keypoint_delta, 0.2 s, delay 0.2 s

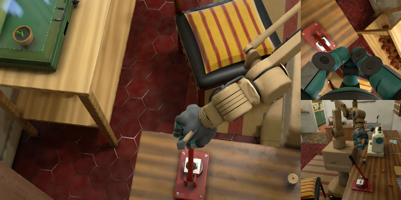R -61 1231 449, -57 82 -4, -27 -15 95, 4, tips 0 -13 120, 10 6 120, -10 6 120. Camera 1608, -11 91 41, 99 12 0

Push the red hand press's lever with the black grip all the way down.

R500540501502500495499498504t500500500i501500501m499500501
